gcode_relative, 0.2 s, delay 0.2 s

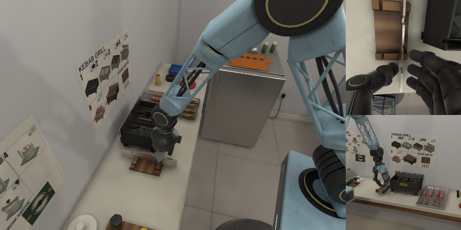R 618 9 933, 11 -10 -99, 23 -97 12, 14, tips 0 -20 176, 30 18 178, 0 18 179, -30 18 178. Base. Camera 350 505 1658, 31 -68 -66, -89 -45 4

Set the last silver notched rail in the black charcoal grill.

G91 G1 X0.0 Y0.0 Z-4.5 A0.0 B0.0 C0.0 S14.5
